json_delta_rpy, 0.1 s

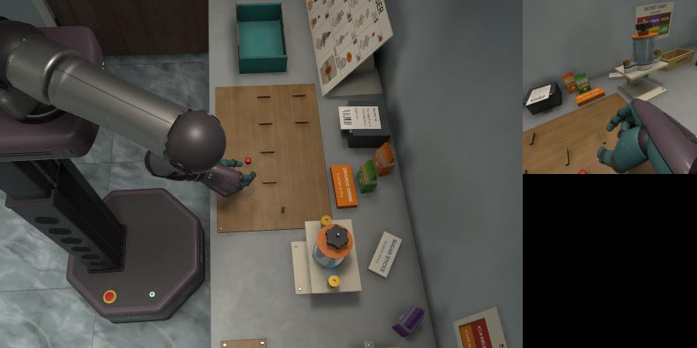R 444 -12 101, 50 50 -71, 72 -69 2, 17, tips 15 25 124, 16 69 126, 6 43 74, -10 40 66, -22 39 59. Base. Camera 437 -541 1163, 4 43 -90, 100 -6 1

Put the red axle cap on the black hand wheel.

{"arm": {"position": {"x": -3.6, "y": 8.8, "z": -8.2}, "rotation": {"roll": 0.0, "pitch": 0.0, "yaw": 0.6}}}
